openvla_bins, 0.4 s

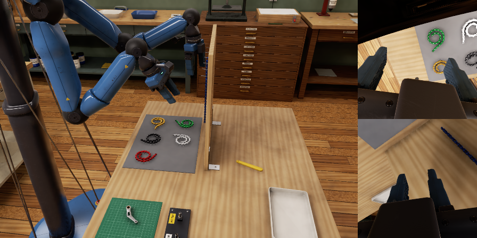R -20 -85 1117, 54 67 51, 35 -73 59, 34. L 80 -231 1361, 13 86 50, -55 48 -68, 94. Camera 1642, -1 -85 -52

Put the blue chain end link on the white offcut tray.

160 67 143 127 120 104 92 128 128 128 128 128 128 255
